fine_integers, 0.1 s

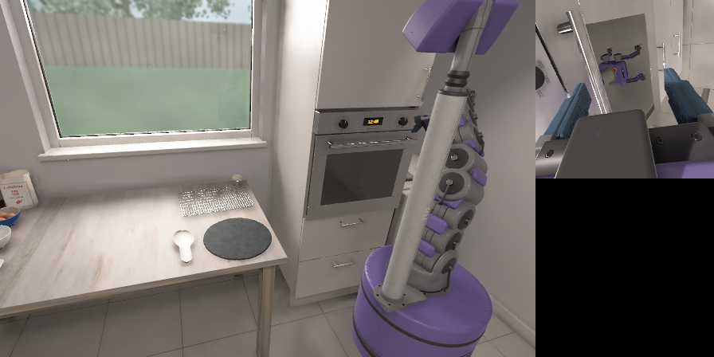R 567 -404 1248, 56 -10 -82, -83 -1 -56, 94. Base. Camera -500 653 1649, 86 -27 -43, -28 -96 4
56707,-40437,124787,-18991,19362,-6846,9400,0,0,0

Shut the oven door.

done
